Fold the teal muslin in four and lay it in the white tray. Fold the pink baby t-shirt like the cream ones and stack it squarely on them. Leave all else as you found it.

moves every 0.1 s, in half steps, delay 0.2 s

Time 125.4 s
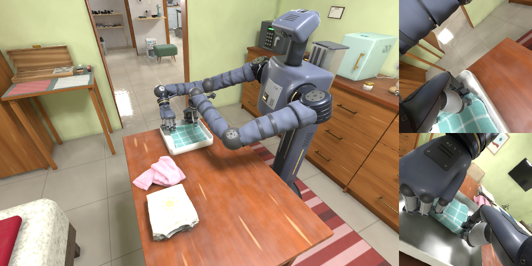C537 R463659469509598480538478410000t516538625i521551626m505549625r487547622l472549609e514625536 L494659482508598480538479410000t515462625i522448626m503450626r487453621l472451609e534622401

R496508509 L498508510500500500500e493482507
R497504504 L499504504
hold
R500502500 L500502500
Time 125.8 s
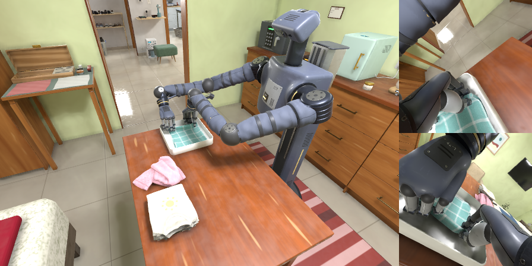C537 R462661471509598480538478410000t516538625i521551626m505549625r487547622l472549609e514625537 L493661484508598480538478410000t515462625i522448626m503450626r487453621l472451609e533619403

R500502500
hold
hold
hold
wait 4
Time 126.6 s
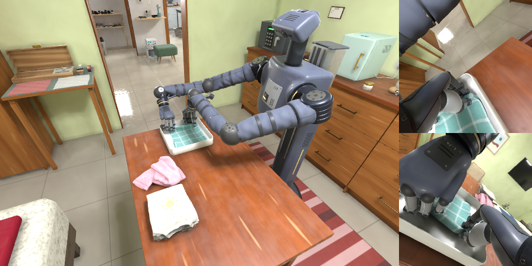C537 R462661472509598480538478410000t516538625i521551626m505549625r487547622l472549609e514625537 L493661485508598480538478410000t515462625i522448626m503450626r487453621l472451609e533619403

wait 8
Rt504534483i498480491m500492495r500502500l500501500 Lt505466483i497519491m501509495r500499501l500498500
Rt502517492i499497498m499502498r500508500l499507501 L500504502t502482492i498504497m501499497r500491501l499493500e495482497
R498502502t500497499i500509500m499514501r499519502l499517501 Lt501503498i499491499m501490499r500487500l499482501e493478496
Rt499489500i500513500m499512500r500514500l501518500 Lt501511500i500487500m502489499r500484500l500481500
Rt499485501i500517500m499515500l501513499 L500502500t501515501i500486499m501486500r500490499l501488499
R500502500t499490501i500509499m500507500r501505499l501505499 Lt500511501i500492500r500493500e496488499
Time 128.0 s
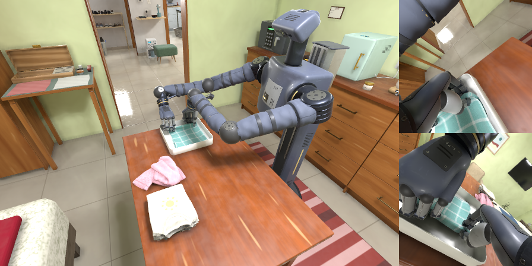C537 R462661472509598480538478410008t516536623i521558626m504560625r487562623l471564610e514625537 L493661485508598480538478410007t515463623i521441625m504442624r487440622l471436610e533617402

Ri500502499 Lt500504501m500492501
Rr500503500 Li500501500
Rt500501500 Lt500499500i500501500
L500502502
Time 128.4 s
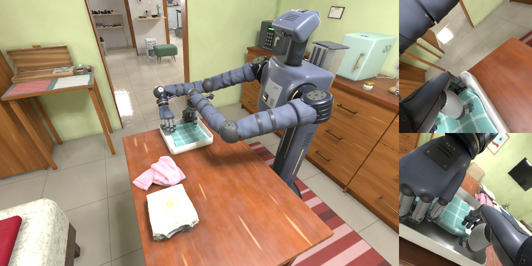C537 R462661472509598480538478410025t515526624i521567625m504567625r488567622l472569609e514625536 L492661485508598480538478410027t515474625i521433625m504431625r487433622l472432609e532616402

R499498504 L497498505m499500500
R496494507502498502500 L496492509502500500500e493478503
R496488511 L496486509504500501500m500501500e492472498
R496482509504500503500 L496482507506500501500m500502500e493472494
R497476505507500504500 L496476507508500502500e492464490
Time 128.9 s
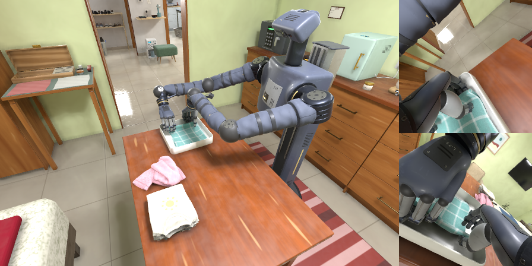C537 R461660473508598481539479410024t515527624i521566625m504567625r487567622l472569609e514624537 L492660486508598481538479410025t515473624i521434625m504431625r487433622l472432609e532614402

R497472504509500504500 L497472504507500504500m500502500e490458488
R499468504509500504500 L500468502509500504500e494460478
R502468502509500504500 L502468500509500504500e494460480
R500468498508500502500 L502468498509500504500e495470483
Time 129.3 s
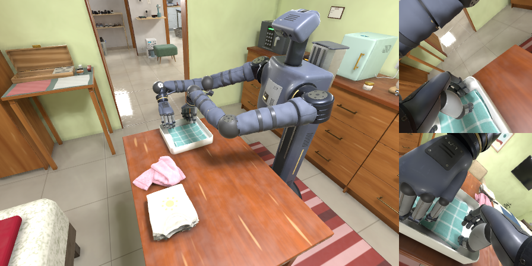C537 R460654474505599486539485409024t515527624i521566625m504567625r487567622l472569609e513620538 L491654488506599486539485409024t515473624i521434625m504433625r487433622l472432609e530607400

R501470496508500502500 L501470496507500504500
R503470495507500504500 L501470496508500502500
R506470493507500504500 L503470495508500502500
R506470493507500504500 L506470493507500504500
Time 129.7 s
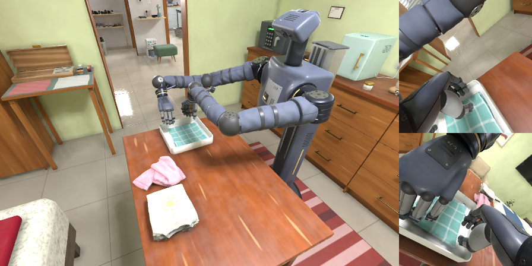C537 R460647474503600492540491409024t515527624i521566625m504567625r487567622l472569609e512617538 L491647488503600492539491408024t515473624i521434625m504434625r487433622l472432609e530603396

R504470491507500504500 L506472489507500504500
R504474489506500501500 L504476489506500501500
R506478489506500501500 L506480491506500501500
R506488493 L506486493
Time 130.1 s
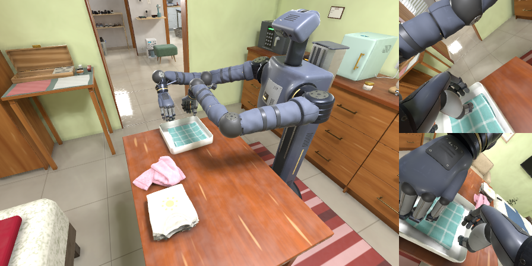C537 R461640473501600497540497408024t515527624i521566625m504567625r487567622l472569609e510613537 L492640486501600498539498408024t515473624i521434625m504434625r487433622l472432609e531602391

R503492496 L503490495
R500496498 L500496498502500500500
hold
L500504500500500500500
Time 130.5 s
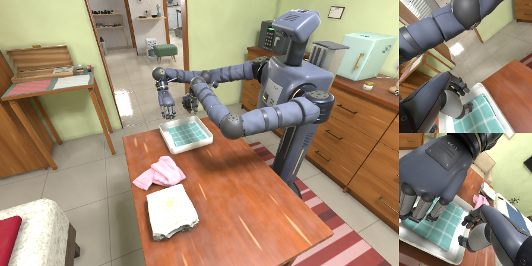C537 R462637472500600499540499408024t515527624i521566625m504567625r487567622l472569609e510612537 L493637485501600500539500408024t515473624i521434625m504434625r487433622l472432609e531601389

L500502500
R500504500t500497500i500503500m500503500r500503500l500503500 L500504500t500503500i500497500m500497500r500497500l500497500
R500510500502500500500 L500510500
R500518502m500502500 L498518500
R501528504 L496528501
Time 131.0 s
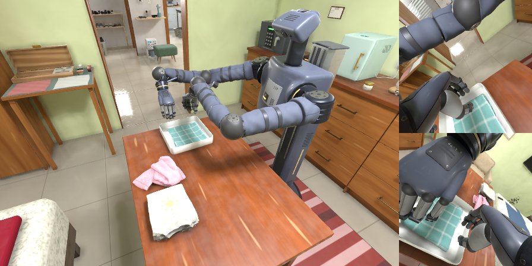C537 R462637472500600499540499408027t515526624i521568625m504568625r487568622l472570609e510612537 L493638485501600500539500408027t515474624i521432625m504432625r487432622l472430609e531602389

R501536506500502500500e506508511 L496536501
R501542506e506508511 L498542502
R499544504500502500500 L498544502500502502500
R500546502 L498546502
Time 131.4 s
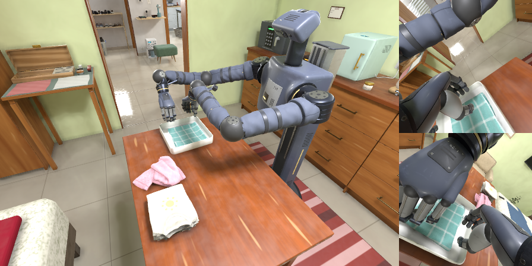C537 R462644473500600500539500408030t515525624i521569625m504569625r487570622l472572609e511615538 L492643485501600500539500408030t515476624i521431625m504431625r487430622l472429609e532605389

R500548500 L498546502
R500546500502502502500 L500548500e502512502
R502544500 L500546500
R500540500 L500540498
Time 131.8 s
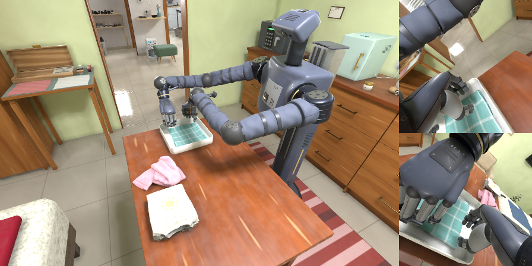C537 R462653473500600500538500408030t515525624i521569625m504569625r487570622l472572609e512619538 L492653485500600500538500408030t515476624i521431625m504431625r487430622l472429609e533610390

R500534500 L500534500
R500524500 L500524500
R500516500 L500516500
R500510500 L502510500
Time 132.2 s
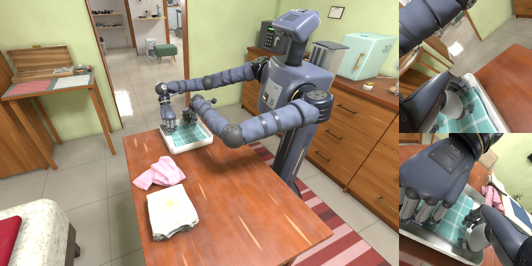C537 R462661473499600501538501407030t515525624i521569625m504569625r487570622l472572609e513622538 L491661485500600500538500408030t515476624i521431625m504431625r487430622l472429609e533614390

hold
L500502500
hold
hold
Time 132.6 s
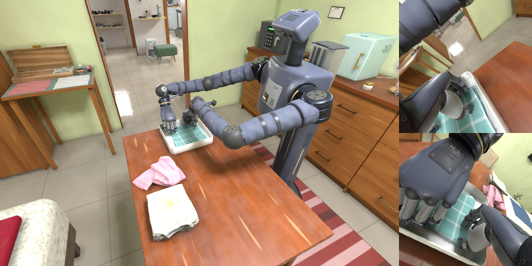C537 R462662473499600501538501407030t515525624i521569625m504569625r487570622l472572609e514622538 L491662485500600500538500408030t515476624i521431625m504431625r487430622l472429609e534614390

R502506500 L500504500
R500510500
R500512500 L500506500
R500512500
R500512500 L502506500
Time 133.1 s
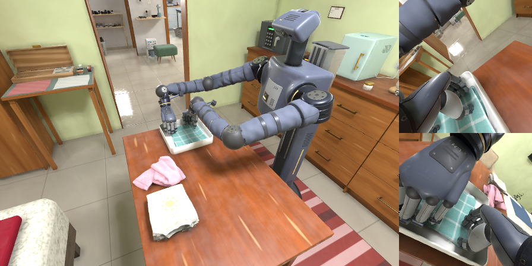C537 R462663473499600501538501407030t515525624i521569625m504569625r487570622l472572609e514623538 L491662485500600500538500408030t515476624i521431625m504431625r487430622l472429609e534614390

R500514500
R500516500 L500506500
R500518502
R500518502500500498500m500501501 L498506500
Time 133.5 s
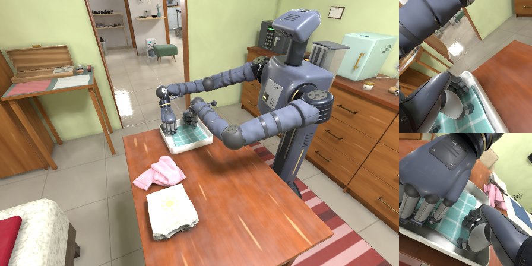C537 R462664473499600500538501407030t515524624i521569625m504568625r487570622l472572609e514623538 L492663485500600500538500408030t515476624i521431625m504431625r487430622l472429609e534615390

Rt501500500m500502501 L498506500
R500516502i500501501 L498508500
hold
Rt501501501i501501501
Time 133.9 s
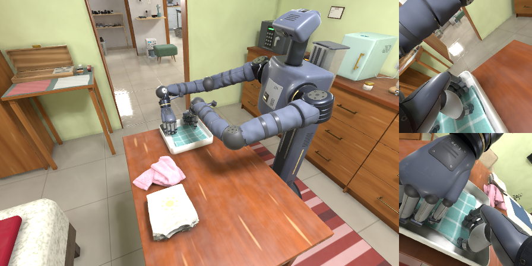C537 R462664473499600500538500407030t515524624i521569625m504569625r487570622l472572609e514623538 L492664485500600500538500408030t515476624i521431625m504431625r487430622l472429609e534615390

hold
Rm500502502
Ri500502500
Rt500506500i500494500m500496501r500495500l500495500 Lt500494500i500504500m500505500r500505500l500505500
Rt500507500m500495500 L498504500
R500516502i500494500m500495500r500495500l500495500 L498506500i500504500m500505500r500505500l500505500
Rt500507499i500493499m500495500r500495500l500495500 L498508500t500496500i500504500m500505500r500506500l500505500
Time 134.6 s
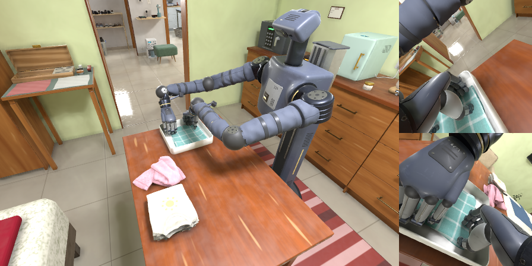C537 R462664473499600500538500407025t515526625i521567626m504567625r487567622l472569609e514623538 L492664485500600500538500408025t515473624i521433625m504433625r487433622l472431609e534615390

Rt500507499i500493499m500495500r500495500l500495500 Lt500496500i500504500m500505500l500505500
R500514500t500507499i500494500m500495500r500495500l500495500 Lt500496500i500505500m500505500r500506500l500505500
Ri500495500m500496500r500495500l501495500 L498508500t500495500i500505500m500505500r500506500l500505500
Rt500505500i500495500m500496500r500495500l501495500 Lt500495500i500505500m500506500r500506500l500505500
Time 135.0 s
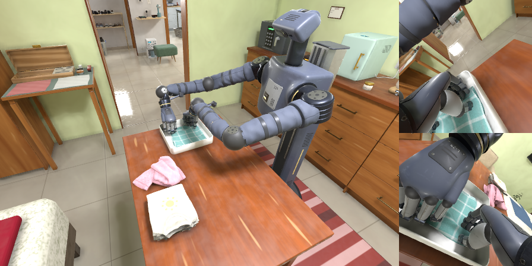C537 R462664473499600500538500407012t515532625i521559625m504560625r487561622l472563609e514623538 L492664485499600500538501408015t515468625i521437625m504439625r487439622l472438609e534615390

Rt500501500i500494500m500496500r500494500l500495500 Lt500495500i500505500m500506500r500506500l500505500
Ri500498499m500495500r500494500l500495500 Lt500494500i500505500m500506500r500506500l501505500
Rm500495500r500494500l500495500 Lt500494500i500506500m500506500r500506500l501505500
Rm500495500r500494500l500495500 Lt500493499i500506499m500507499r500505499l500505500
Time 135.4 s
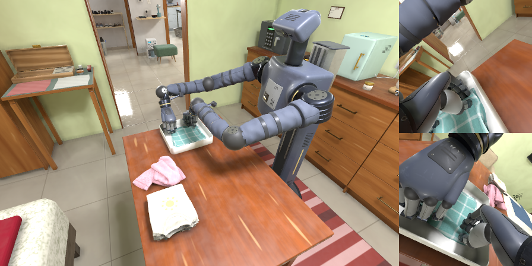C537 R462664473499600500538500407009t515532625i521556627m504556625r487555622l472556609e514623538 L492664485499600500538501408005t515464625i521443626m504445626r487447622l472444609e534615390

Rm500495500r500495500l500495500 Lt500492499i500506499m500506499l500505500
Rm500495500 Lt500494499i500507499m501503499
Rt500505499m500500499r500500499l500499500 Lt500497499m501502499
Rt502519494i499492497m500497498 Lt501488496m501505498
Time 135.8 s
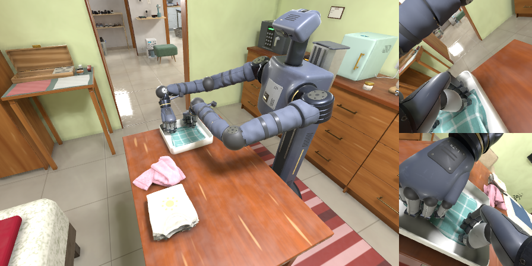C537 R462664473499600500538500407006t515532625i521556625m504551626r487548622l472550609e514623538 L492664485499600501538501408000t514461626i521447626m503449626r487452621l472450609e534615391

Rt504532487i499486494m500494496r500501500 Lt503474489i498512495m501509496
Rt505538481i498481491m500490495 Lt505462481i498518491m501512494
Rm501491495 Lt505459478i498520489m501512493
R500514502i496483492 L500508500
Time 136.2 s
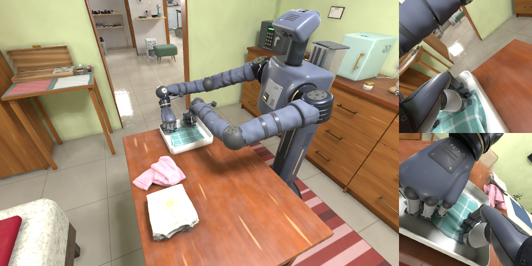C537 R462664473499600500538500407000t517539624i522555625m504550625r487548621l472550609e514623538 L492664485499600500538501408000t514462626i520448626m504450626r487452621l473451609e534615391

Rt500530484i491485493m502493496r500499500l501499500 Li499521490
hold
Ri492483492
Ri496480491
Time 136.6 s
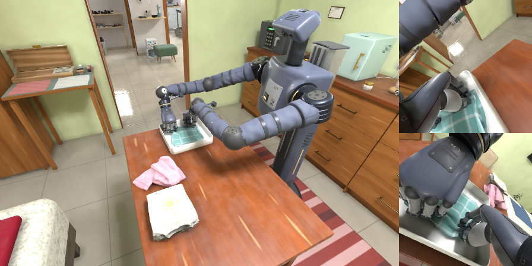C537 R462664473500600500538500407000t519543622i525555625m504548624r487548622l472550609e514623538 L492664485499600500538500408000t514460625i521447626m503450626r487452621l473451609e534615391

hold
R496512501
L500508500
hold
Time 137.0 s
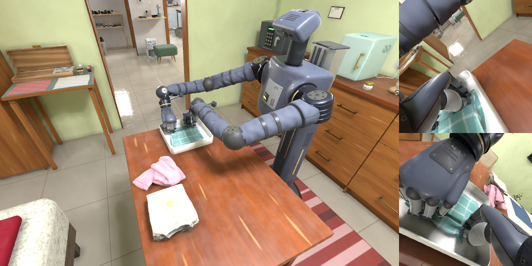C537 R463664473500600500538500407000t520545622i516558625m504544622r487547622l473549609e514623538 L492664485499600500538501408000t514460625i520447626m503450626r487452621l473451609e534615391

L500510500
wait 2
R498508500 L500506500498500498500
R498506500 L500502500
R496500499 L500496500
R498492500 L502490498
R498486498 L502486498
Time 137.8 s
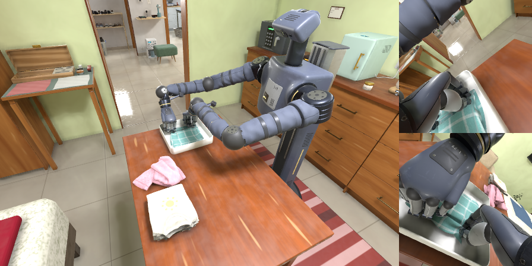C537 R462664473500600500538500407000t520545622i516559626m505544622r487547622l473549609e514623538 L491663485500600500538500408000t514460625i520447626m503450626r487452621l473451609e534615391

R500482498 L502484500
R500482498 L500482500
R498482500 L500482500
R498484500 L500486498
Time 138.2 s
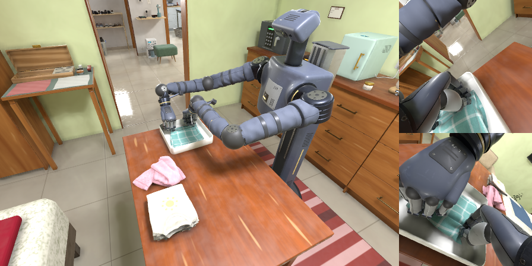C537 R462660473500600500538500407000t520546621i516559626m505544622r487547622l473549609e513622538 L492660485500600500538500408000t514460625i520447626m503450625r487452621l473451609e533613390

R500486498 L502488498
R500490498 L502492498
L502496500
R498500500 L500500500
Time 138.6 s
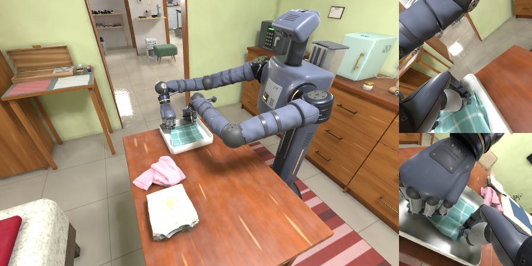C537 R462657473500600500538500407000t520546621i516559626m505544622r487547622l473549609e513621538 L492656484500600500538500408000t514460625i520447626m503450625r487452621l473451609e533612390

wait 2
L502502500
hold
R500506498 L502506500
R500508498 L502510498
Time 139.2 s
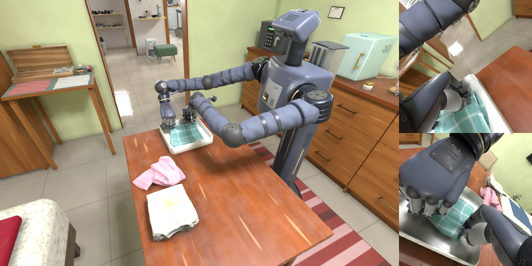C537 R462656473500600500538500407000t520546621i516559626m505544622r487547622l473549609e513620538 L492656484500600500538500408000t514460625i520447626m503450625r487452621l473451609e533611390

R503512496 L502514498
R503516496 L502516498
R501518496 L503520496
R501520496 L503522495
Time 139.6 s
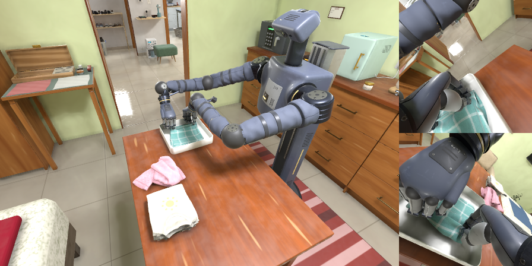C537 R463658472500600500538500407000t520546621i516559626m505544622r487547622l473549609e513621538 L492658484500600500538500408000t514460625i520447626m503450625r487452621l473451609e533613389

R501518494500498500500 L503520496
R501516496 L502516498
R500512498 L502512498
R500510498 L502510498
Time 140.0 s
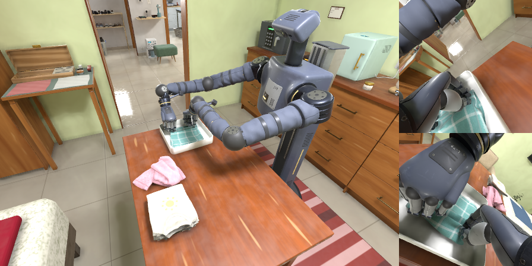C537 R463662471500600500539500408000t520547621i516559626m505544622r487547622l473549609e513623537 L492662483500600500538500408000t514460625i520447626m503450625r487452621l473451609e534615389

Rm500496499
hold
hold
Rt500526485i504476490
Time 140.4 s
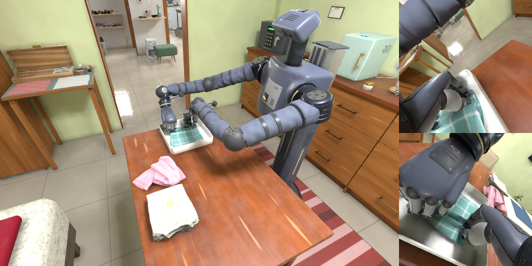C537 R463663471500600500539500408000t520547621i516559626m504542622r487547622l473549609e514623537 L493662483500600500538500408000t514460625i520447626m503451625r487452621l473451609e534615388

Ri504475490
Rt499525486i504476490 Lt506462479i499520490m502511494
Rt497513493i503483494m500506501r500506501l499505500 Lt504475488i500511494m502503497r500494501l499494501
Rt495492501i503498498m499518504r500513501l498512501 Lt502498497i500495499m501489500r500489501l498487501
R500502500498502498500t494479503i504508499m499524504r500516500l499519501 L500504502t501514500i500488500m501484501r500481501l500481500
R500502502t493477503i502510499m500519503r500515499l500514500 Lt500517500i499484500m500487499
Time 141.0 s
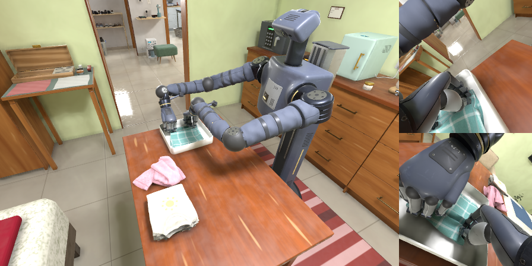C537 R463663471500600500539500408000t522546621i520559626m504547622r487553622l472554610e514623537 L493663483500600500538500408000t515459624i521446625m504447625r487447622l472445610e534615388

Rt496482502m501515501r500510499l501506499 Lt500516501m500489500r501490499l501493499
Rt499494500i500504500m501506500l501505499 L498502500t500506500i500495500m500495500l501496500
R500502500 Lt500501500
Rt500501500i500499500m500499500 Lr500499500l500498500
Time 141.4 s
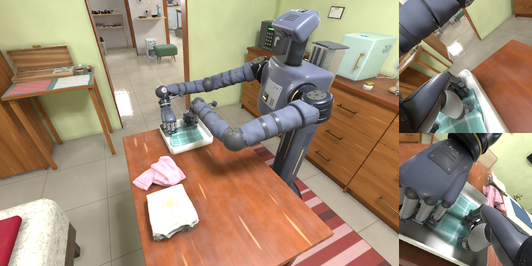C537 R463663471501600500538499407030t515524624i521569625m504569625r487568621l472568609e514623537 L492663483500600500538500408029t515475624i521431625m504431625r488432621l472431609e534615389

hold
Rt500504500r500496500l500496500
Rt501509499i500497500m500499500
Rt501511498i500496499m500498499r500496500l500496500 L500500500
R500496500t500506499l500497500 L500494500
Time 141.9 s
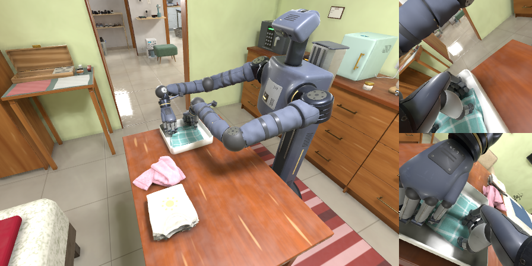C537 R463663471501600500538499407027t515527624i521568625m504568625r487567621l472569609e514623537 L492663483500600500538500408029t515475624i521431625m504431626r488431621l472429609e534615389

R500488500t500501500i500499500m500498500r500498500l500497500 L500488500
R500480500t500497501m500500501r500498500 L498482500
R500476500500500502500i500501501 L498476500
R500472500t499492501i500503500m500502500r500506500l500507500 L500472500
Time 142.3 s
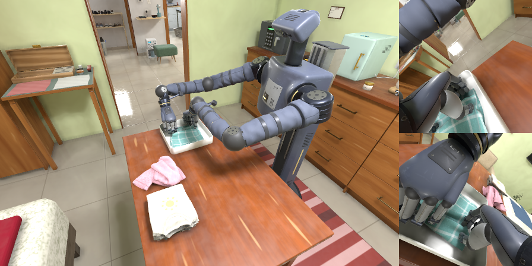C537 R463661471501600500538499408017t516534623i521565625m504566625r487563621l472565609e513622537 L492661483500600500538500408029t515475624i521431625m504431626r488431621l472429609e534614389

R500472500i500503500l500507500 L502470500502500500500
R500478498 L502478498e495478495
L500492498
hold
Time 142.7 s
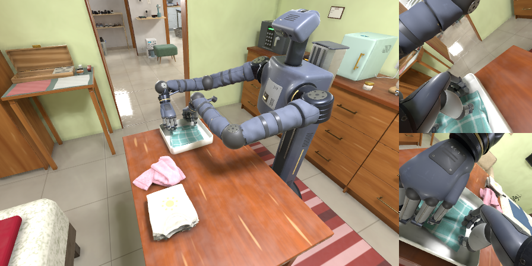C537 R463655471500600499538500408026t515527624i521568625m504568625r487568621l472570609e513620537 L492655484500600501538501408029t515475624i521431625m504431626r488431621l472429609e533611388

hold
R498498498498500500500t500492500i500508500m500508500r500508500l500508500 L500502500
R497494493t500484500i500516500m500516500r500513500l500516500
R496488489496500499500t500477500i500523500m500523500r500521500l500519499
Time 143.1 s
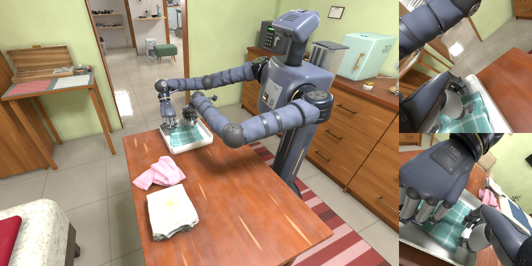C537 R463654471500600499538499408028t515525624i521568625m504568625r487569621l472571609e512620537 L492654483500600501538501408029t515475624i521431625m504431626r488431621l472429609e533610388

R497486485493500496500t501474500i500525500m500522501r501521501l501519496
R495486483493500496500t501480500i500520500m500522500r500522500l501514495
R494486480493500496500t500485498m500515499l500512494
R494486480491500496500i500506498m500509499r500509499
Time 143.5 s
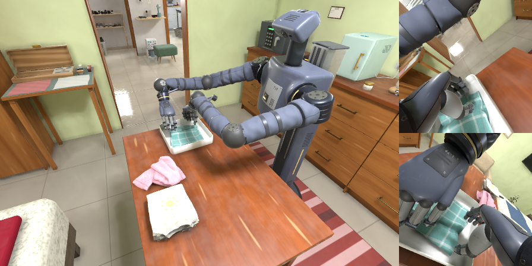C537 R462651468502600495538495408083t515498625i521597626m504594626r488594622l472595607e512619535 L492654483500600501538501408029t515475624i521431625m504431626r488431621l472429609e533610388

R496488481491500496500i500503499r500505499
R498490481493500496500r500503500
R498492481493500496500
R498492481490500498500
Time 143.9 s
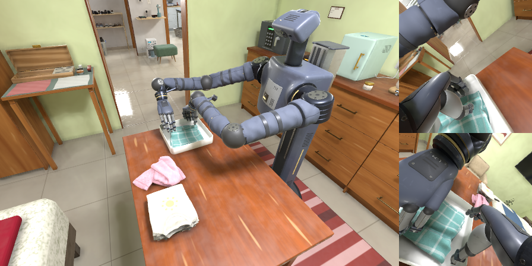C537 R461648464505599489538488408096t515488623i521606624m504606625r487606621l473602604e511618531 L492654483500600501538501408029t515475624i521431625m504431626r488431621l472429609e533610388

R498494481490500498500
R500496482493500496500
R500496480493500496500
R500498480491500496500
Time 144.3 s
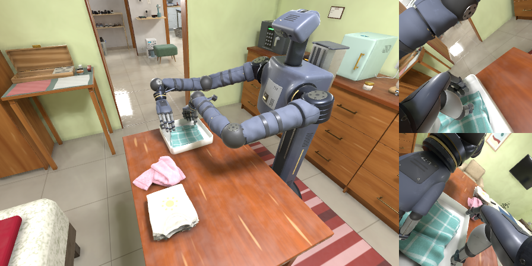C537 R461646460507598483537482409096t515488623i521606624m504606625r487607622l473602603e510619528 L492654483500600501538501408029t515475624i521431625m504431626r488431621l472429609e533610388

R500500482491500496500
R501500484491500496500
R502500482493500496500
R502502480493500496500
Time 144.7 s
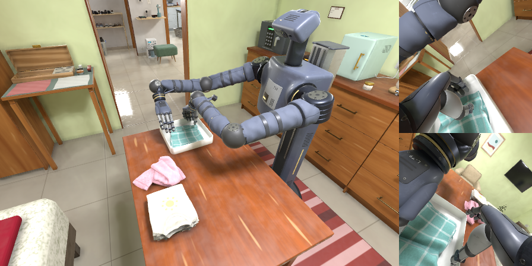C537 R461645455510597477537475411096t515488623i521606624m504606625r487607622l472603603e510619526 L492654483500600501538501408029t515475624i521431625m504431626r488431621l472429609e533610388

R502504480490500498500
R504508482488500498500
R506510483489500496500
R506510483491500496500
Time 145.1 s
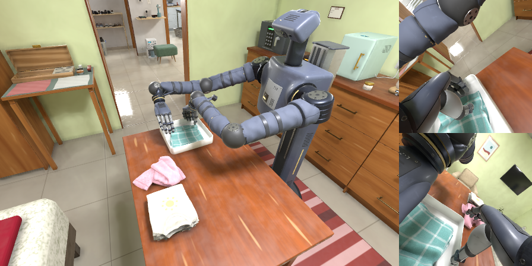C537 R462645451512595470536468412096t515488623i521606624m504606625r487607622l472603603e510621523 L492654483500600501538501408029t515475624i521431625m504431626r488431621l472429609e533610388

R506514483491500496500
R505514485491500496500
R505512487493500496500
R504508489494500499500
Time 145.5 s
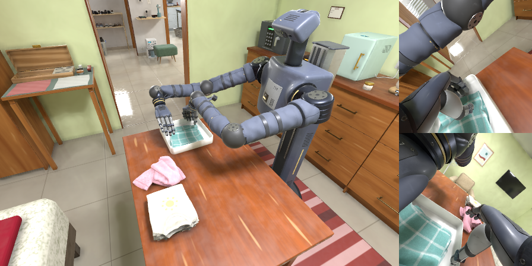C537 R463647447515592463535460415096t515488623i521606624m504606625r487607622l472603603e511624521 L492654483500600501538501408029t515475624i521431625m504431626r488431621l472429609e533610388

R504508493496500499500
hold
hold
hold
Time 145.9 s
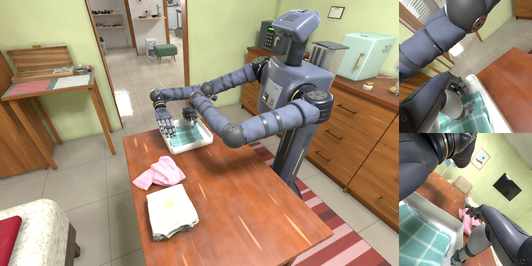C537 R464648445517590460535457417096t515488623i521606624m504606625r487607622l472603603e512625520 L492654483500600501538501408029t515475624i521431625m504431626r488431621l472429609e533610388

hold
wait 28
Re494488509
Re493482513
Re493480515
